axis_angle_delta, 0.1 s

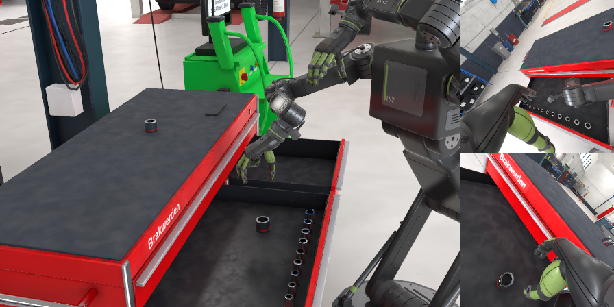R 519 -164 903, 3 -2 -100, 94 -34 3, 66, tips 15 6 124, 24 87 125, 6 87 125, -10 40 66, -21 39 60. L 358 -46 1221, 0 0 -100, -100 0 0, 96, tips 15 12 123, 21 -106 124, 4 -106 125, -13 -107 122, -28 -104 102. Camera 1309 1098 1606, -45 -81 -38, -87 49 -3

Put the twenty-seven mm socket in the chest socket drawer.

right position: 0.7 -1.6 5.4; rotation: -0.24 -0.72 -0.66 2.3; gripper: 6.6; thumb: 0.0 0.0 0.0; index: 0.0 0.0 0.0; middle: 0.0 0.0 0.0; ring: 0.0 0.0 0.0; little: 0.0 0.1 0.0
left position: 0.0 0.0 0.0; rotation: -0.53 -0.83 0.17 0.1
